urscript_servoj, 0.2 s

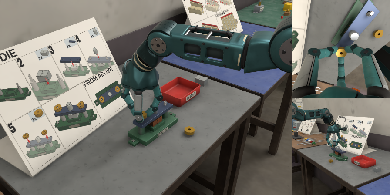R joints -28 6 84 -8 -51 -168, 441 177 82, 0 -1 -100, -95 -32 0, 21, tips 0 -19 150, 17 10 150, -16 9 150. Torso joints 828. Base. Camera -129 558 549, 70 -49 -52, -57 -82 0
servoj([-0.4889, 0.1038, 1.4715, -0.1448, -0.8919, -2.9345])
rq_move(218)
set_thumb([0.000, -0.019, 0.150])
set_index([0.017, 0.010, 0.150])
set_middle([-0.016, 0.009, 0.150])
set_torso([0.828])
set_base([0.000, 0.000, 0.0000])

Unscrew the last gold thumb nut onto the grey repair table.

servoj([-0.4839, 0.0947, 1.5028, -0.1353, -0.9097, -2.9336])
set_thumb([0.000, 0.012, 0.130])
set_index([-0.020, -0.011, 0.119])
set_middle([0.020, -0.012, 0.118])
set_base([0.000, 0.000, -0.0004])
